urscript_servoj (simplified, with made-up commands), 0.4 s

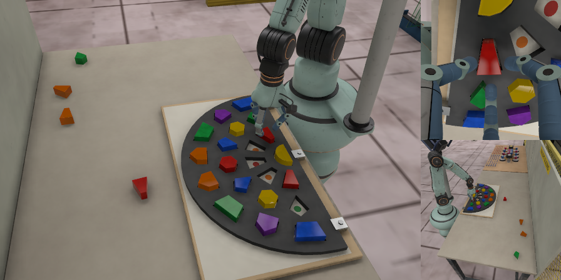R joints -39 0 139 -2 35 53, 227 199 61, 0 5 -100, 98 -22 -1, 42, tips 0 -29 146, 25 14 147, -25 15 146. Torso joints 308. Base. Camera 583 918 742, -19 -70 -69, -97 24 2
servoj([-0.6835, 0.0005, 2.4230, -0.0303, 0.6122, 0.9284])
rq_move(180)
set_thumb([0.000, -0.029, 0.146])
set_index([0.025, 0.014, 0.147])
set_middle([-0.025, 0.015, 0.146])
set_torso([0.308])
set_base([0.000, 0.000, 0.0000])

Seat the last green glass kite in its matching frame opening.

servoj([-0.4987, -0.0170, 2.3942, -0.1253, 0.6121, 0.9389])
set_index([0.026, 0.014, 0.147])
